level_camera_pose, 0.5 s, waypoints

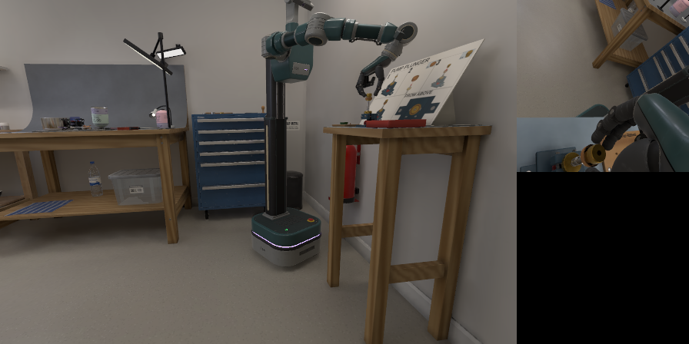R 444 -107 982, 1 100 0, -88 1 48, 25, tips 15 26 124, 24 67 125, 7 67 125, -10 41 66, -22 40 59. Base. Camera 884, 0 20 98, 100 2 0
R611473495501600500412501548025t500500500i500500500m500500500r500500500l500500500 B500500500

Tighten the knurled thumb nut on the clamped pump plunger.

R611473496501600500417500444026i500501499l501499501
